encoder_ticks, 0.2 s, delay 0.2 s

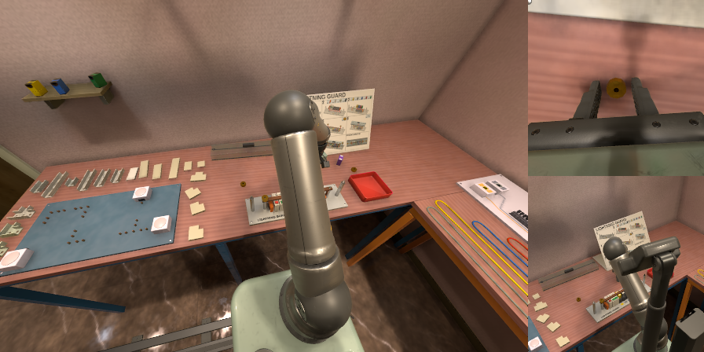R joints -11 40 -42 105 34 50 -59, 512 -182 13, -1 0 -100, -17 99 0, 40. Torso joints 473. Base. Head -12 49. Camera 9 134 632, 65 -13 -75, -20 -98 0
1928,2500,1566,3241,2440,2611,1381,40,473,0,0,2048,1917,2602

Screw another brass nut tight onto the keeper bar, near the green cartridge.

1928,2497,1567,3246,2443,2604,1378,0,473,0,0,2048,1917,2602
